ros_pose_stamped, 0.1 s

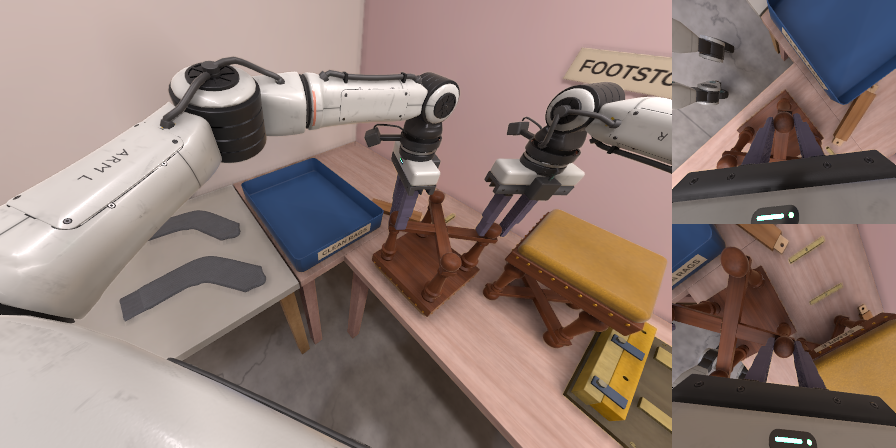R 591 -192 940, 1 0 -100, 30 -96 0, 36. L 557 15 941, 0 0 -100, 92 40 0, 36. Base. Camera 146 27 1314, 66 23 -72, 33 -94 0
right_pose: {position: {x: 0.5907, y: -0.1924, z: 0.9404}, orientation: {x: -0.989, y: -0.150, z: -0.004, w: 0.000}}
right_gripper: {position: 0.0357}
left_pose: {position: {x: 0.5575, y: 0.0146, z: 0.9409}, orientation: {x: -0.548, y: -0.837, z: 0.000, w: 0.001}}
left_gripper: {position: 0.0360}
base: {forward: 0.0000, left: 0.0000, turn_left: 0.000}

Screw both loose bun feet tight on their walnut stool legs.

right_pose: {position: {x: 0.5907, y: -0.1923, z: 0.9404}, orientation: {x: -0.998, y: -0.067, z: -0.004, w: 0.000}}
right_gripper: {position: 0.0257}
left_pose: {position: {x: 0.5572, y: 0.0145, z: 0.9409}, orientation: {x: -0.615, y: -0.788, z: 0.000, w: 0.001}}
left_gripper: {position: 0.0001}
base: {forward: 0.0001, left: 0.0001, turn_left: 0.000}
